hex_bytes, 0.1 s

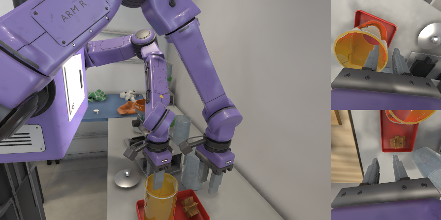R 151 365 394, 1 100 0, -48 0 88, 34. L -1 406 437, 0 100 0, -49 0 87, 34. Base. Camera 538, 3 36 93, 100 -8 0

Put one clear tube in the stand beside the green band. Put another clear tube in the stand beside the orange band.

800800800800800800A2E802801783800800800A31800800800
